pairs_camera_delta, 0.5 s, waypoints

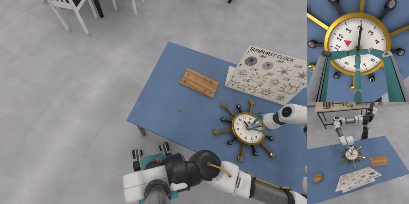R 612 157 875, 0 37 93, -31 89 -35, 4, tips 0 -9 198, 7 4 198, -7 4 198. Base. Camera 1755, 0 -36 -93

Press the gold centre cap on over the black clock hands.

position x=-57 y=-19 z=-2 rotation rx=+0.0 ry=-0.1 rz=+0.0 grip=+24 thumb thumb_x=+0 thumb_y=-12 thumb_z=+2 index index_x=+10 index_y=+5 index_z=+2 middle middle_x=-11 middle_y=+6 middle_z=+2 | base forward=+0 left=+0 turn_left=+0.0
